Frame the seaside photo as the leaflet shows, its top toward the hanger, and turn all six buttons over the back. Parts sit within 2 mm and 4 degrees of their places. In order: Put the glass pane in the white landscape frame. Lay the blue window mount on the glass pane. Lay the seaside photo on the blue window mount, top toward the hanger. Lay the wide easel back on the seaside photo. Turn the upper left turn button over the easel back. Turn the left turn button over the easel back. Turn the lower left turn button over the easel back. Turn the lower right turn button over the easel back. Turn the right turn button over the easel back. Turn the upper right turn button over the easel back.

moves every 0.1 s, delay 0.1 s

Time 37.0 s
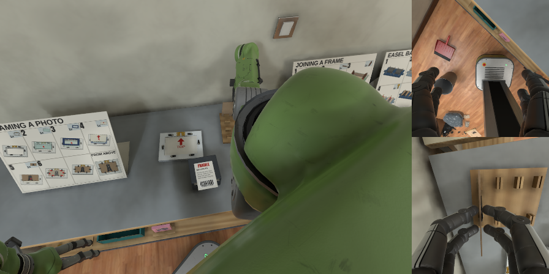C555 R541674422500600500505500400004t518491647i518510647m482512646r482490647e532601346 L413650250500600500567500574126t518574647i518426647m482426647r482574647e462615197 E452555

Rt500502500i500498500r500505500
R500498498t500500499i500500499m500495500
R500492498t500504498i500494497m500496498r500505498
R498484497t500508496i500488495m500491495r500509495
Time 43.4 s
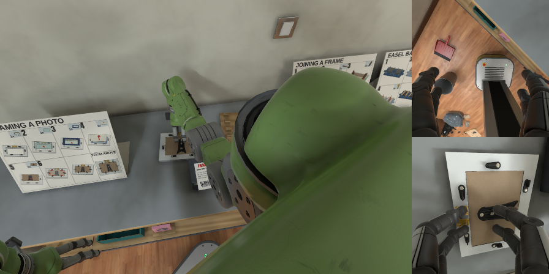C555 R472692384502598480507479402041t518472647i518528647m482528646r482472647e502619327 L413650250500600500567500574126t518574647i518426647m482426647r482574647e462615197 E452555

R501490498507500501500
R500490497506500500500
R500494498504500500500
hold
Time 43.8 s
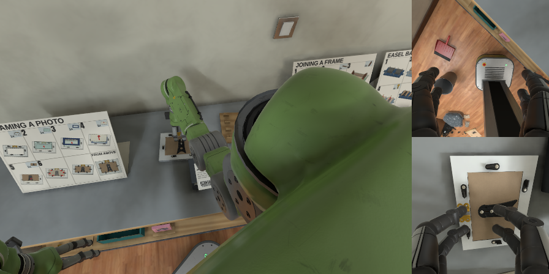C555 R472688384501599489507489401041t518472647i518528647m482528646r482472647e503622321 L413650250500600500567500574126t518574647i518426647m482426647r482574647e462615197 E452555

hold
hold
hold
Rt500504501i500499501m500499501r500501501
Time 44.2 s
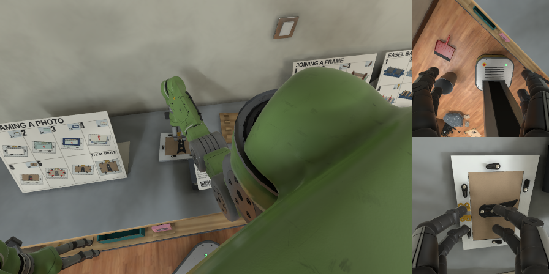C555 R472688384501599490507490401041t518472647i518528647m482528646r482472647e504622320 L413650250500600500567500574126t518574647i518426647m482426647r482574647e462615197 E452555

Rt500519503i500500504m500495503r500506504
Rt500540499i500488507m500488508r500512507
Rt500556489i500482507m500486507r500517507
Rt500550482i500482504m500485505r500515505
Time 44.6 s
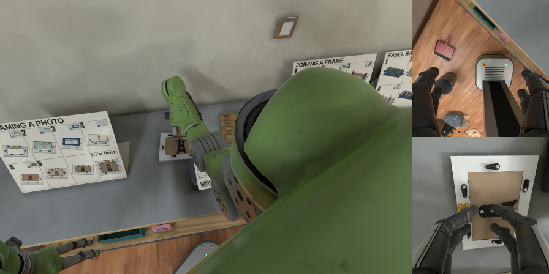C555 R472688384501599490507490401010t518499649i518525653m482523653r482477653e504622320 L413650250500600500567500574126t518574647i518426647m482426647r482574647e462615197 E452555

Rt500530485m500491501
Rt500523484i500482498m500495500
Rt499510493i500487499m500497499r500504499
Rt496505495i500475490m500488490r500507492
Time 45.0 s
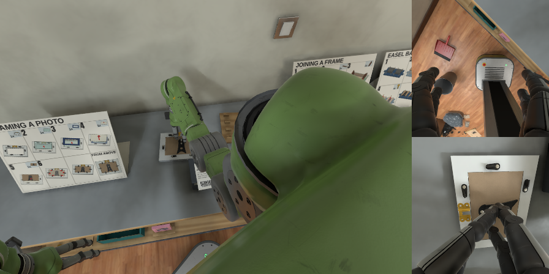C555 R472688384501599490507490401000t518523644i518531658m482512655r482489656e504622320 L413650250500600500567500574126t518574647i518426647m482426647r482574647e462615197 E452555

Rt489492500i500475475m500493476r500505475
Rt486485500i500482458m500500460r500501460
Rt487480502i500487457m500506461r500496460
Rt495488500m500505477r500495473
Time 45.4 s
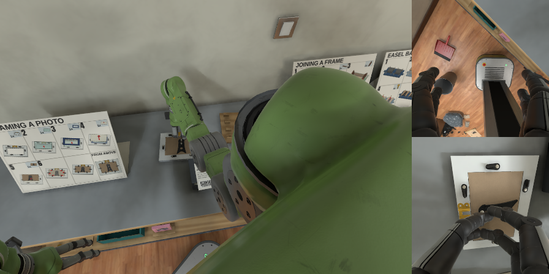C555 R472688384501599490507490401000t506510645i518512631m482506627r482494628e504622320 L413650250500600500567500574126t518574647i518426647m482426647r482574647e462615197 E452555

Rt496492500i500504491m500500489r500496491
Ri500502497m500502496r500497497
Ri500501498r500499498
R498499500501501500500t499500501i500499497m500502499
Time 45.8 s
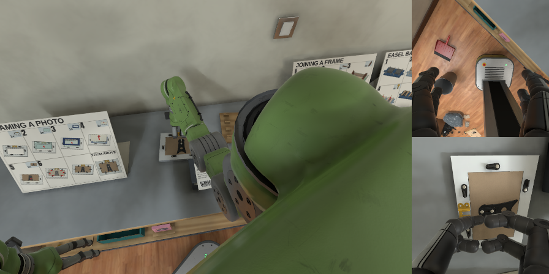C555 R472688384501599490507490401000t501499646i518513611m482510609r482489610e504622320 L413650250500600500567500574126t518574647i518426647m482426647r482574647e462615197 E452555

R493500503502503500500
R486502508503508500500
R477504513505512500500
R472505515506514500500t500501500i500499499
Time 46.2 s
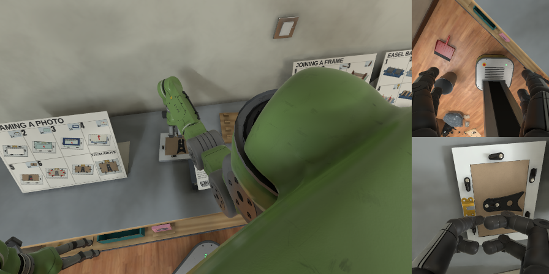C555 R467689387500600493499493400000t500499647i518512609m482511608r482489608e502622322 L413650250500600500567500574126t518574647i518426647m482426647r482574647e462615197 E452555

R473504514506513500500
R480504508504510500500
R488505501503505501500
R495504495502502501500
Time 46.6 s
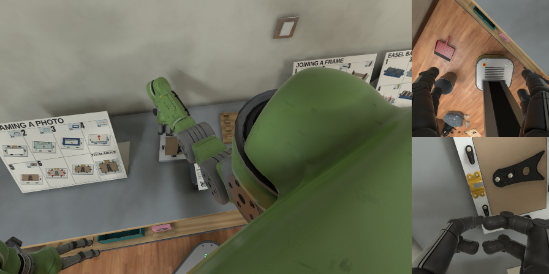C555 R458691392501600499483499401000t500500647i518511608m482511608r482489608e495619326 L413651250500600500567500574126t518574647i518426647m482426647r482574647e463615197 E452555

R499501490
R501499489
R503500490
R504500492
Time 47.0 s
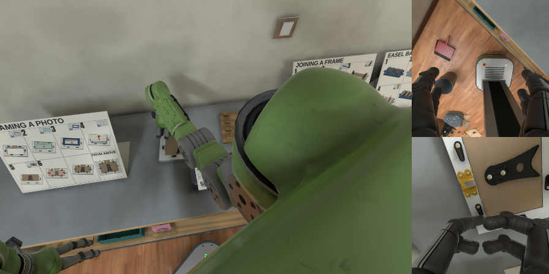C555 R456692389500600500481500402000t500500647i518511608m482511608r482489608e496621323 L413650250500600500567500574126t518574647i518426647m482426647r482574647e462615197 E452555

R505500492
R506501493
R506501495
R505501496t501499501
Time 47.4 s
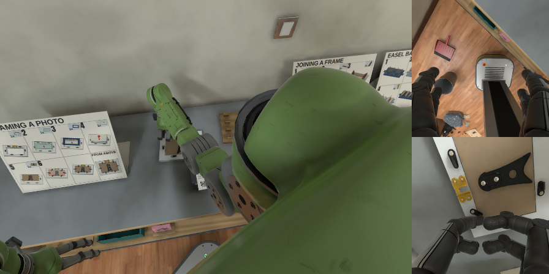C555 R458693386499600501481500402000t500501646i518511608m482511608r482489608e498624320 L413651250500600500567500574126t518574647i518426647m482426647r482574647e462615197 E452555

R503501498
hold
hold
hold
R498497494500504500500
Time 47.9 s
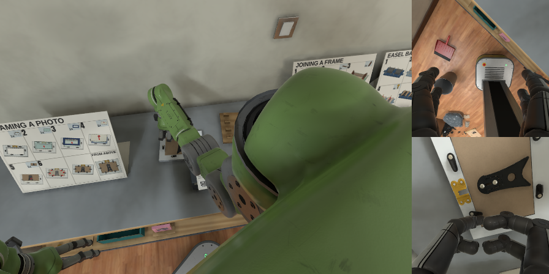C555 R459693386500600500481500402000t500501646i518511608m482511608r482489608e498625319 L413651250500600500567500574126t518574647i518426647m482426647r482574647e462615197 E452555

R493494488500511500500t500498501
R487495480500525500500
R482497474500537500500
R480499472500541500500t500501500
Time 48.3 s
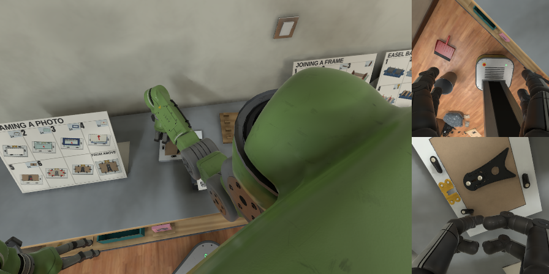C555 R456691381500600501462500408000t500499647i518511608m482511608r482489608e498626315 L413650250500600500567500574126t518574647i518426647m482426647r482574647e462615197 E452555

R482499474499538500500
R490502480499527500500
R499505487500514500500
R506504493
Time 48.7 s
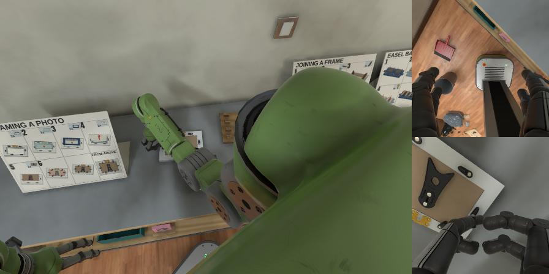C555 R449691371500600501420500440000t500500647i518511608m482511608r482489608e497630310 L413651250500600500567500574126t518574647i518426647m482426647r482574647e462615197 E452555

R510501498
R511500501
R510500501t500499500
R508500503
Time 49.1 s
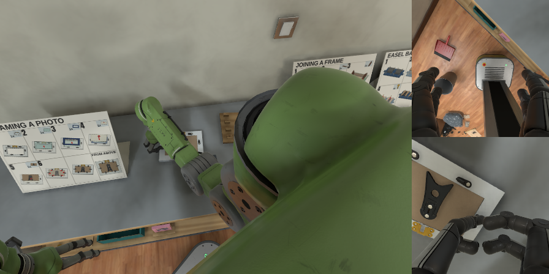C555 R452693369500600500418500443000t500501647i518511608m482511608r482489608e499631308 L413650250500600500567500574126t518574647i518426647m482426647r482574647e462615197 E452555

R508500505
R507500506t499498500
R505500505
R503500503500501500500
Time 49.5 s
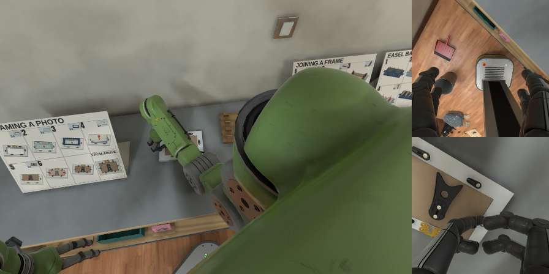C555 R455693371500600500418500443000t500501646i518511608m482511608r482489608e500631309 L413651250500600500567500574126t518574647i518426647m482426647r482574647e462615197 E452555

Rt500497501
R500499499500500500500
hold
Rt500500501
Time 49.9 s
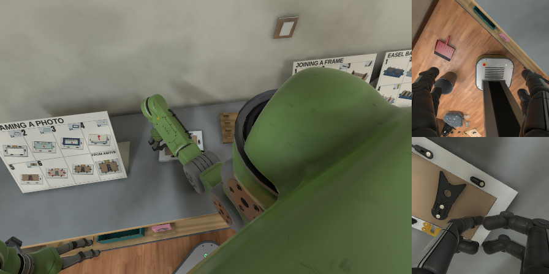C555 R456693372500600500417500444000t500499647i518511608m482511608r482489608e500631309 L413650250500600500567500574126t518574647i518426647m482426647r482574647e462615197 E452555

R503495496500504500500t500501500
R506492491500510500500t500502500
R510495485500522500500
R513498481500534500500
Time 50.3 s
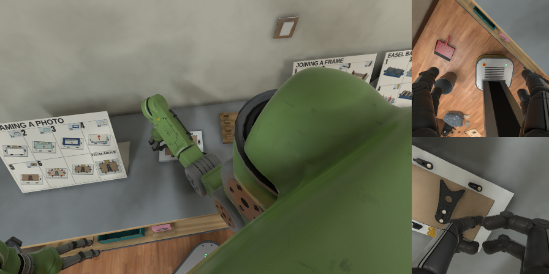C555 R457691369500600500411500454000t500500647i518511608m482511608r482489608e501632307 L413651250500600500567500574126t518574647i518426647m482426647r482574647e462615197 E452555

R515499479500540500500
R515500479500540500500
R514500479500539500500
R514501481499537500500
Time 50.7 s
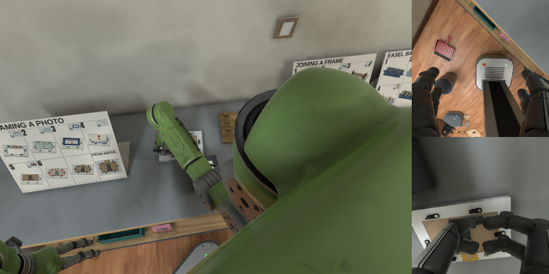C555 R463691361500600501401500512000t500500647i518511608m482511608r482489608e507637299 L413650250500600500567500574126t518574647i518426647m482426647r482574647e462615197 E452555

R511503489499525500500
R509505498499513500500
R505504505
R501501509500501499500
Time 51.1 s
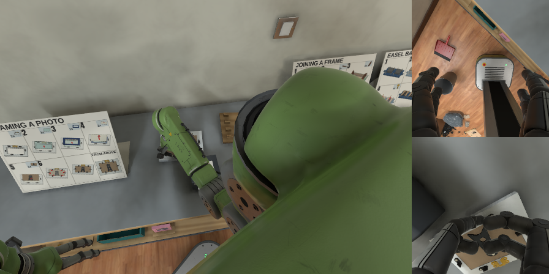C555 R468692357499600500410500543000t500500647i518511608m482511608r482489608e511639294 L413651250500600500567500574126t518574647i518426647m482426647r482574647e462615198 E452555

R498500510
R497500509
R496499507
R495500505
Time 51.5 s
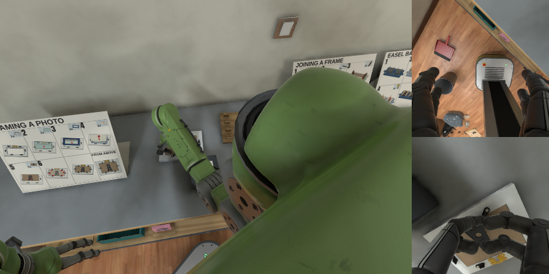C555 R467693361500600500410501543000t500500647i518511608m482511608r482489608e509638298 L413651250500600500567500574126t518574647i518426647m482426647r482574647e462615197 E452555

R494500503t500500499
R494500502
hold
hold
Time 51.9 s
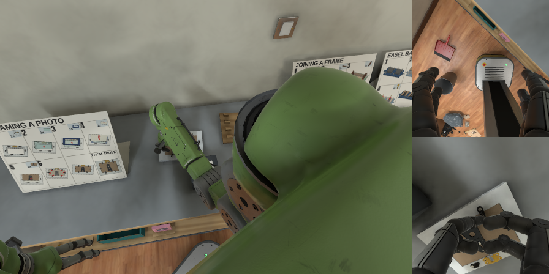C555 R464693363500600500410501543000t500500646i518511608m482511608r482489608e507638300 L413651250500600500567500574126t518574647i518426647m482426647r482574647e462615197 E452555

Rt501500500
hold
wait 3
R500500500
hold
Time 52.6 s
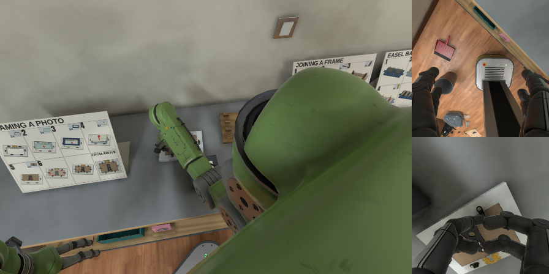C555 R464693363500600500410500543000t501500646i518511608m482511608r482489608e507638300 L413651250500600500567500574126t518574647i518426647m482426647r482574647e462615197 E452555

Rt500501501
hold
hold
Rt500501500
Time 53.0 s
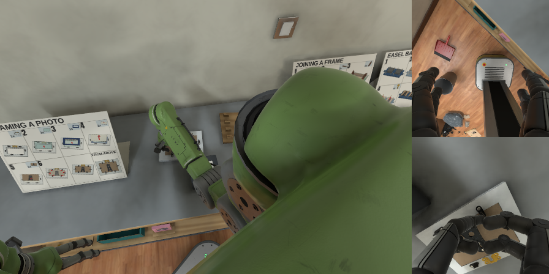C555 R464693364500600500410500543000t500500647i518511608m482511608r482489608e507637300 L413651250500600500567500574126t518574647i518426647m482426647r482574647e462615197 E452555

hold
Rt499500500
hold
R501499499
R506496498499498501500t500500499
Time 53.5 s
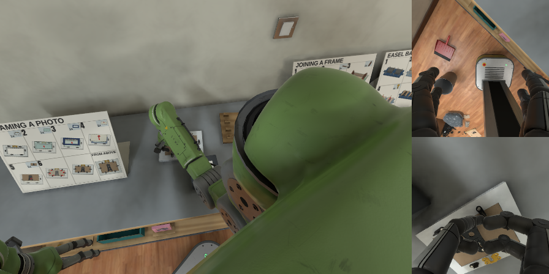C555 R464693364500600500410500543000t500500647i518511608m482511608r482489608e507638300 L413651250500600500567500574126t518574647i518426647m482426647r482574647e462615197 E452555

R512493497498495501500
R525494495493486501500
R539498492487475502500
R544500491485471503500
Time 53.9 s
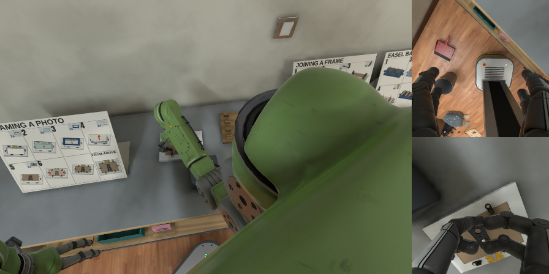C555 R470691362499600495406501533000t500500646i518511608m482511608r482489608e510637300 L413651250500600500567500574126t518574647i518426647m482426647r482574647e462615197 E452555

R542500492486472502500
R530502496490480501500
R517505500495490500500
R507504505
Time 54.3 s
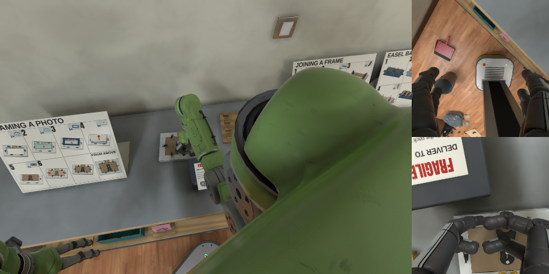C555 R486692359501597476400500495000t500500646i518511608m482511608r482489608e514634302 L413650250500600500567500574126t518574647i518426647m482426647r482574647e462615197 E452555

R502501509
R499499510500500500500
R498500508t501500500
R496500507
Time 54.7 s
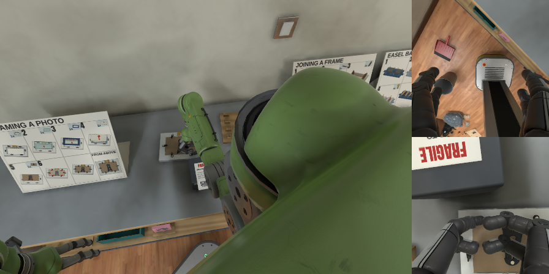C555 R488693362502597474400500492000t500500646i518511608m482511608r482489608e513633306 L413651250500600500567500574126t518574647i518426647m482426647r482574647e462615197 E452555

R495500506
R494499504
R494499502t499499501
R496500500
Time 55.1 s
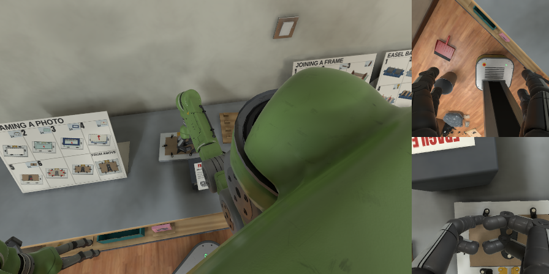C555 R486693365502597474400500492000t501500646i518511608m482511608r482489608e512632309 L413650250500600500567500574126t518574647i518426647m482426647r482574647e462615197 E452555

hold
hold
hold
R503496503501500500500
